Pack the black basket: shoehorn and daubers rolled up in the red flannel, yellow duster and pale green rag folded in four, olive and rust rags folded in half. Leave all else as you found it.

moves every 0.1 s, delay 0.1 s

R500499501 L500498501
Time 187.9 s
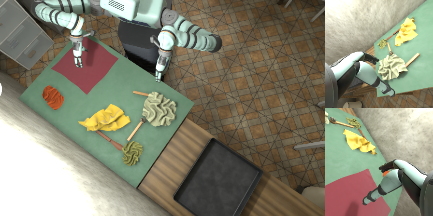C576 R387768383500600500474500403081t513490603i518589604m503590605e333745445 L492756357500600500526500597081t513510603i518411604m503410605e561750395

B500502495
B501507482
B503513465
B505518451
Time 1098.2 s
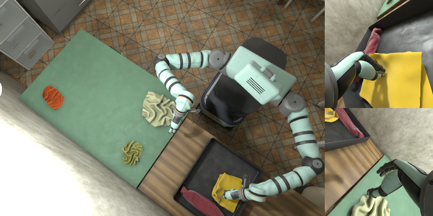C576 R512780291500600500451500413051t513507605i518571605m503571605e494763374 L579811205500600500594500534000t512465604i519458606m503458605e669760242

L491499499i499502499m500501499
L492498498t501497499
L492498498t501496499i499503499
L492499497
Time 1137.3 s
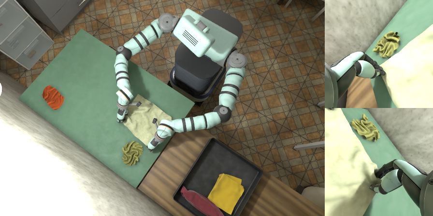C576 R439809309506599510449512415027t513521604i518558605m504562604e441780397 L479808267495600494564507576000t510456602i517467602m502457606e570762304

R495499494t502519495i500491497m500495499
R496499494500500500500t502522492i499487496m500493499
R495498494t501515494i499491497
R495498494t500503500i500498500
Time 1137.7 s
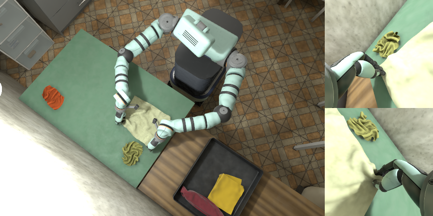C576 R437810306507599512449514415003t514537600i517550603m504556603e443780393 L479808267496600494564507576000t510456602i517467602m502457606e570762304

R496498495t500499501i500500501m500501501
R497498495t500497502i500501501
R497498496t499496502m500501501
Rt499496502m500501501
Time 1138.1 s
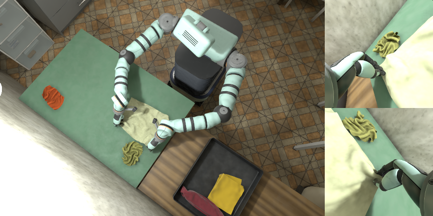C576 R434809303507599512449514415005t514536602i517551604m504556604e446779391 L479808267495600494564507576000t510456602i517467602m502457606e570762304

Rt499496502i501501501
hold
Rt500498501
hold
R501498501t500499500m500500501 L501499501t507475484
R501495501497500501500t500495501i500504501m500503501 L501500501t505487492i499504497m502504496
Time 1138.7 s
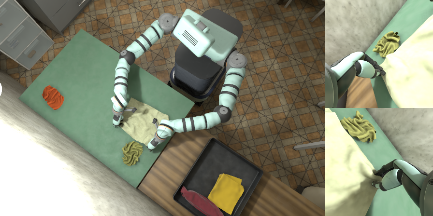C576 R434809303507599512449514415011t513530604i518552605m504556605e446779391 L479808267495600494564507576000t510456602i517467602m502457606e570762304

R501493502495500503500t500488501i500510501m500507501 L501502501t503512502i502484504m501489500
Rt500483500i500513500m500510500 Lt503526503i501470504m501482499
R501497502 Lt502534504i501472504
Lt503533503i500480502m501483499
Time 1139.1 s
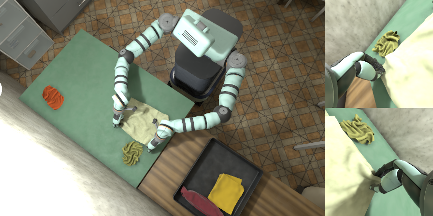C576 R434808303504600508449509415036t513516605i518564605m504565605e444779393 L479809267496600494564507576019t513474604i519443606m503441605e570763304

Rt500496500 Lt500515500i499490499m500492500
Lt499504499
hold
R501498501 Lt500499500
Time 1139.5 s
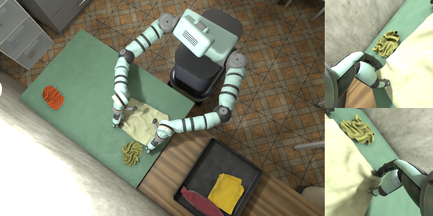C576 R434808303504600508449509415042t513512605i518566605m504567605e444779393 L479809267496600494564507576042t513488604i518434605m503433605e570763304

hold
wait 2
R500489503498500501500 L503489501501500500500
R499479505496500502500 L505479500
R498476510496500502500 L509476502501500499500
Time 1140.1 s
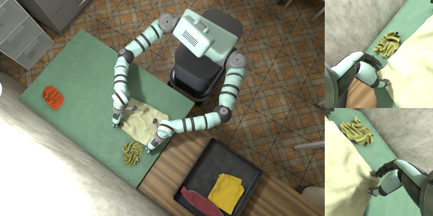C576 R433804303503600505449505414042t513512605i518566605m504567605e443778394 L480805267496600495564506576042t513488604i518434605m503433605e571761304

R498479514497500502500 L513479504501499499500e506488500
R497483517498501501500 L517483506501499499500
R497486520 L520485507501499499500
R497488521499500501500 L521486507501499499500
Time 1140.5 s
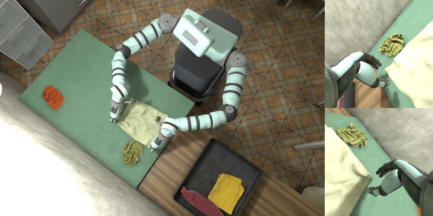C576 R432797310501600501448501415042t513512605i518566605m504567605e438776401 L487798269497600497563504577042t513488604i518433605m503433605e578755303

R496488521499500501500 L521486507501499499500
R496488521499501500500 L521487508501499499500
R497488521499501500500 L521487507501499499500
R497489520 L519488507501499499500
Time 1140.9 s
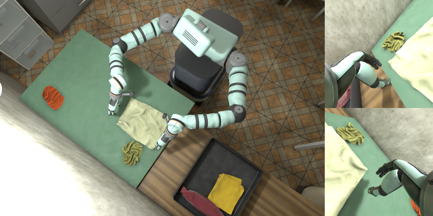C576 R430792319499600499447499415042t513512605i518566605m504567605e433775409 L496792272498600497562503578042t513488604i518433605m503433605e587751302

R497491517500500501500 L516490506501499499500
R498494510 L510493503
R500497504 L504497502
R501498501
